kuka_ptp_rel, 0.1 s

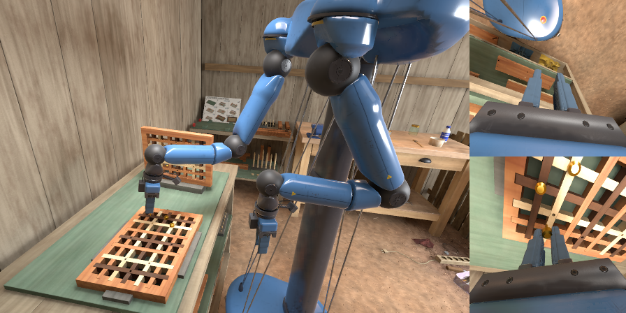R joints -21 21 77 -1 -88 7, 571 -30 929, 17 4 -99, -24 97 0, 16. L joints -9 -42 138 0 -95 9, 183 198 942, 0 0 -100, 0 100 0, 24. Torso joints 801. Base. Camera 361 742 1472, -13 -91 -38, -99 11 6

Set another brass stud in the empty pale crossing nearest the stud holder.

R: PTP_REL {A1 -0.48, A2 -0.18, A3 -0.20, A4 -0.07, A5 0.53, A6 0.30}
R: GRIP(0.0)
